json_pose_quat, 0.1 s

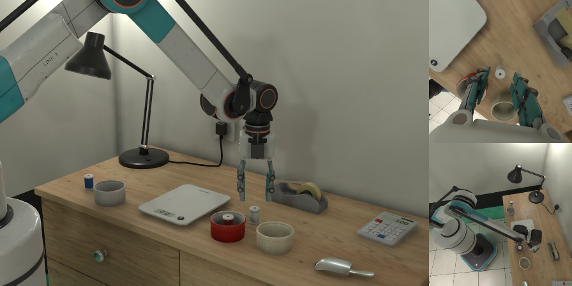R 352 -635 91, 0 0 -100, -17 -99 0, 54. Camera -1051 -314 707, 94 -14 -32, -15 -99 1
{"arm": {"position": [0.352, -0.635, 0.091], "rotation": [0.000, 0.996, -0.087, 0.001], "gripper": 0.054}}

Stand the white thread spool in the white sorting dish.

{"arm": {"position": [0.351, -0.636, 0.080]}}
